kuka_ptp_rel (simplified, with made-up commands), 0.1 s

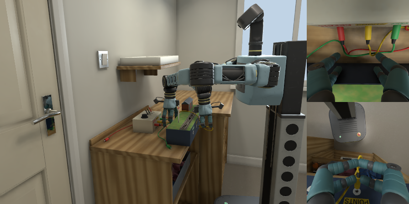R joints 79 2 -93 101 -95 86 -164, 286 91 28, -13 2 -99, 10 100 0, 0, tips 19 -4 110, 19 6 111, -19 11 107, -19 -10 107. L joints 94 23 -103 91 -86 79 -35, 479 55 50, 0 1 -100, -21 -98 0, 79, tips 19 48 131, 19 -48 131, -19 -48 131, -19 48 131. Torso joints 628. Base. Camera 399 1214 418, 14 -97 -21, -99 -14 -3

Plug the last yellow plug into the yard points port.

R: PTP_REL {A1 0.08, A2 0.30, A3 0.03, A4 -0.32, A5 0.03, A6 -0.02, A7 -0.95}
L: PTP_REL {A1 0.07, A2 0.18, A3 0.00, A4 0.42, A5 -0.04, A6 0.00, A7 0.24}
L: GRIP(79.8)
